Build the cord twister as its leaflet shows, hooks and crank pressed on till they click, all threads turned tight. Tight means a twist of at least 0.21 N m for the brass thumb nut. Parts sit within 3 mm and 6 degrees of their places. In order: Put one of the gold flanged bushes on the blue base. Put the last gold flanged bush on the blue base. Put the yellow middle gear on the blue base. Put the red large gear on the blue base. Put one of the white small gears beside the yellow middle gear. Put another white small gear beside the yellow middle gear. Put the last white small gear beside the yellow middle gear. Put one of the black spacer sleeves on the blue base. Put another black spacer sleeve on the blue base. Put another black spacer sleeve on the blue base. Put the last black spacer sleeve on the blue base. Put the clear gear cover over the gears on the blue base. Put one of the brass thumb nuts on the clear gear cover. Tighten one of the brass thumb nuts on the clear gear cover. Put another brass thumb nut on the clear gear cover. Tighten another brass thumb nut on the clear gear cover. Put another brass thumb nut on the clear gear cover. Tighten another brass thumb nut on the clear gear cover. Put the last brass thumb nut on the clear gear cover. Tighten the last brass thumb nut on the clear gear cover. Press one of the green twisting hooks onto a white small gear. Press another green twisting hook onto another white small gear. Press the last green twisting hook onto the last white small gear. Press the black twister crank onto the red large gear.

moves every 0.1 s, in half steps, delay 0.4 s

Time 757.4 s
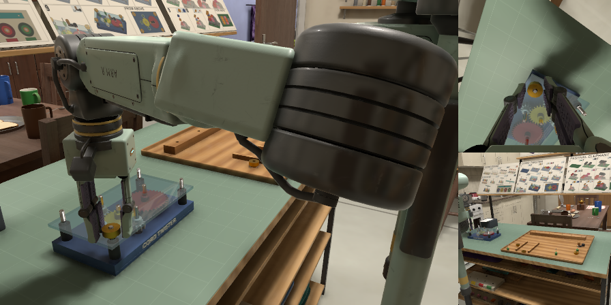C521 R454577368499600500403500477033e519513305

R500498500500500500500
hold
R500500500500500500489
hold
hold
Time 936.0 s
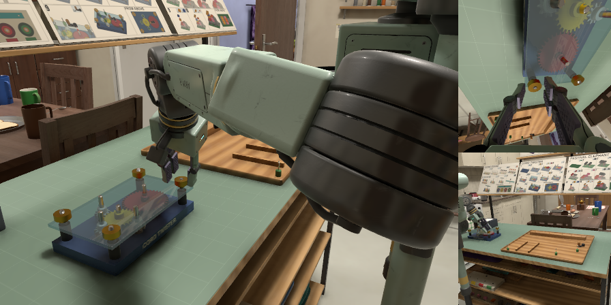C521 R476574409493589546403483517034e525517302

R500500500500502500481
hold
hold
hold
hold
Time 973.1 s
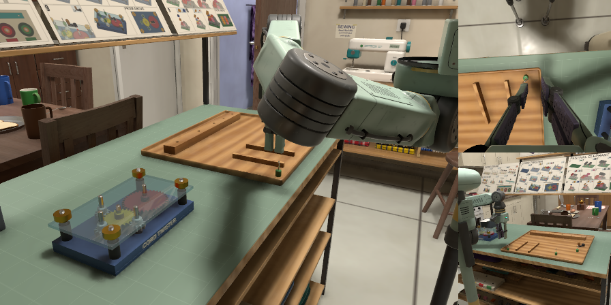C521 R528571450500600500431500428024e522525360

R506522512500536500500
R504522508500518500500
R500518503
R500510500
hold
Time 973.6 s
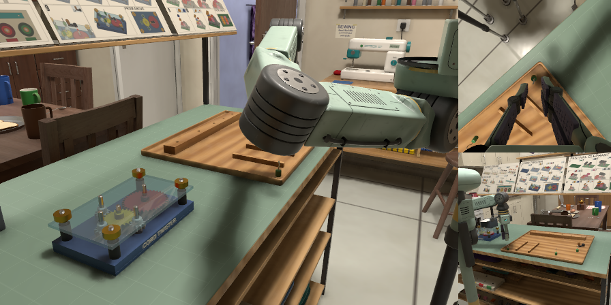C521 R530574454500600500405500468024e516532366

hold
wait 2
R500518500500500500493
R498534499
R498538499
R500530497
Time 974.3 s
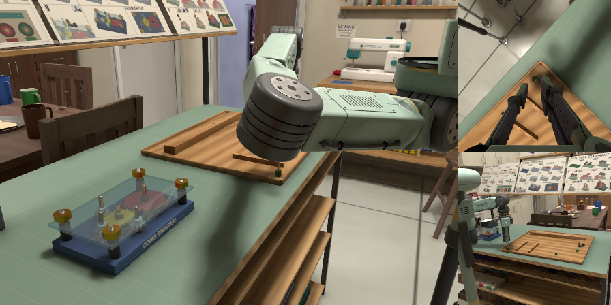C521 R530577454500600500404500471024e516533367

R500522500
R500516500
R500510500
hold
hold
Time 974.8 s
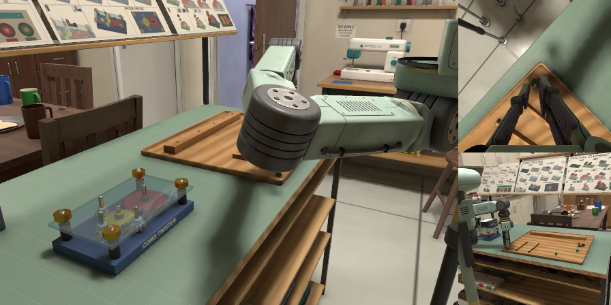C521 R530584454500600500404500471017e516538366

R502498501500500500483
hold
R500500500
hold
hold
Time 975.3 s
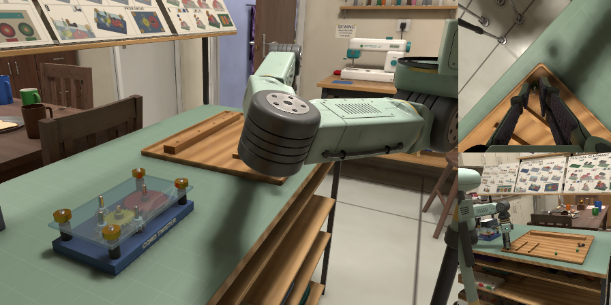C521 R530586454500600500404500471017e516539366

hold
hold
hold
hold
hold
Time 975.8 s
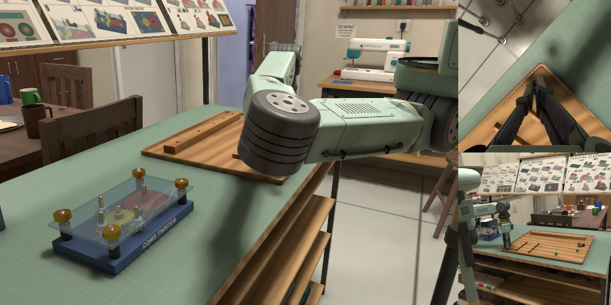C521 R530586454500600500404500471003e516539366

R495476496500498500500
R490450490500492500500
R473432476500474500500
R455426463498458499500e542432459
R445426453498450499500e557418453
R441430449500446500500e557436455
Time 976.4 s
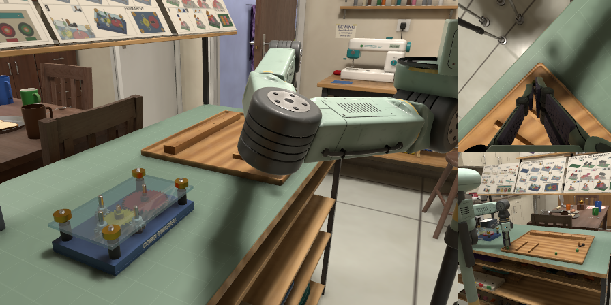C521 R529579452500600500406500466003e516536365

R436442446500444500500e548464461
R434456444500442500500e542474469
R433468443499438502500e539476472
R433482443499436502500e535478477
R430492441499434502500
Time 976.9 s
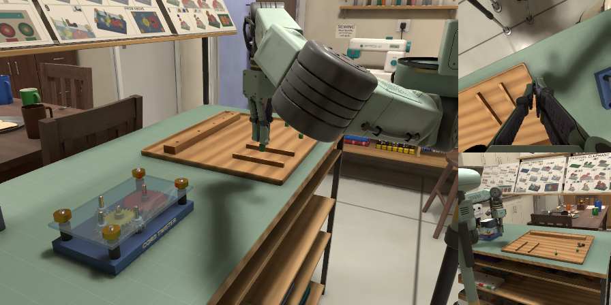C521 R515563441501600500428501430003e529521354

R426498438499434502500
R426500438499436502500
R428500437499434502500
R428500437499432502500
R426500438499434502500
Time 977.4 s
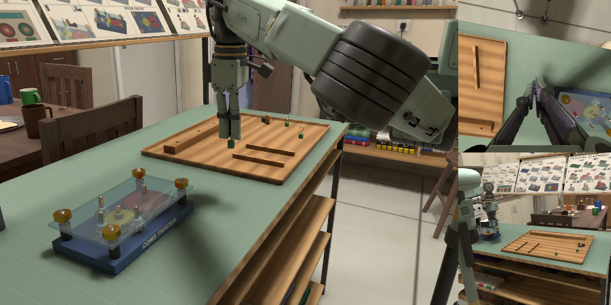C521 R496558425501600500480501402003e538517348

R428500440500436500500e496502502
R428502440499434502500
R426504438499434502500
R427504441499434502500
R427506441499434502500
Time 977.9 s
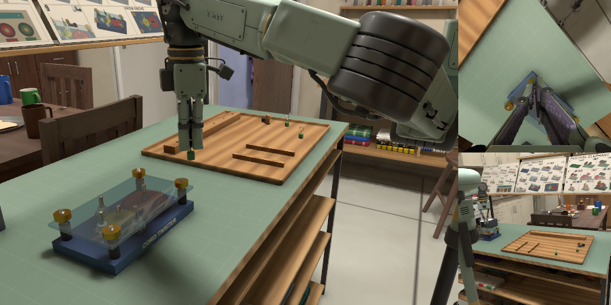C521 R475558407501600501546500411003e540515347

R428510440499436502500
R430512444499438502500
R435516447499440502500
R447524457499452502500
R462530471499466502500
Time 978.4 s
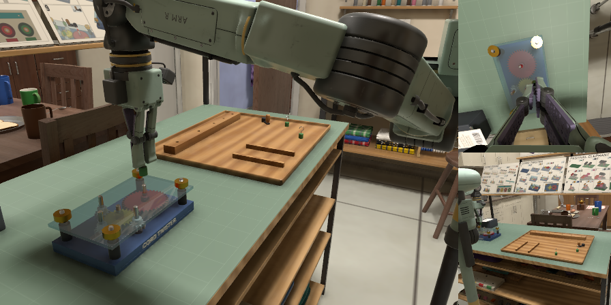C521 R457559392501600501586499449003e535515350

R480526487499482502500
R492518497
R500510500
hold
hold
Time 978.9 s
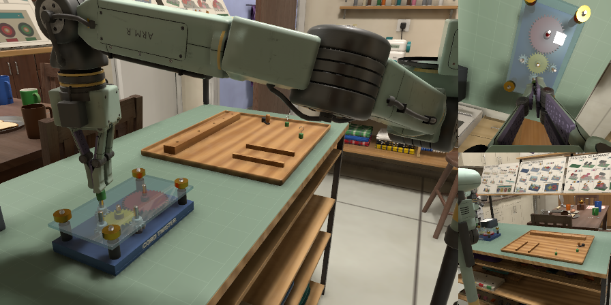C521 R445565382501600501599499485003e530518354

R499500502
hold
hold
hold
R500502500
R500508497
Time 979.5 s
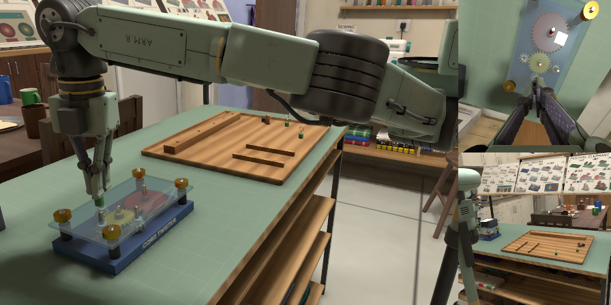C521 R445566382500600501599500485003e530518354

R500512497
R500512497
R500510500
R500510500
R500512500
R500512500
